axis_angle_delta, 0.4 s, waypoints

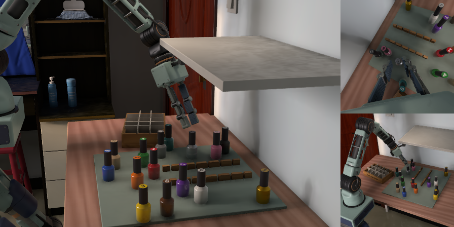R 606 -84 131, 31 -35 -88, -75 -66 0, 35. Base. Camera 290 -1277 536, 20 93 -30, 98 -21 0

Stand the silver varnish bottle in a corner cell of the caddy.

position: 0.7 -0.7 -3.8; rotation: -0.63 -0.65 0.42 0.2
base: 0.0 0.0 0.0
